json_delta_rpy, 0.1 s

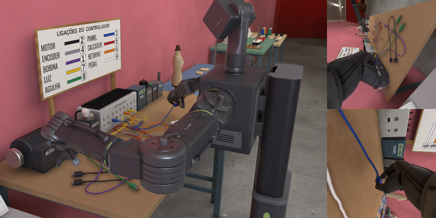R 458 -574 61, -1 -71 -71, 100 -4 2, 2, tips 12 29 105, 13 52 106, 5 37 53, -8 35 48, -18 34 43. L 452 368 171, 57 -5 -82, 9 100 0, 18, tips 13 -18 105, 13 -60 105, 5 -37 62, -8 -34 55, -18 -32 50. Base. Camera -155 1098 652, 36 -87 -33, -92 -39 2

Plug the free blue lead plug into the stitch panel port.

{"right": {"position": {"x": 3.8, "y": 0.3, "z": 1.2}, "rotation": {"roll": 0.1, "pitch": 0.1, "yaw": 3.7}, "grip": 0.00, "middle": {"middle_x": 0.1, "middle_y": 1.1, "middle_z": -1.0}, "little": {"little_x": -0.3, "little_y": 1.0, "little_z": -1.1}}}
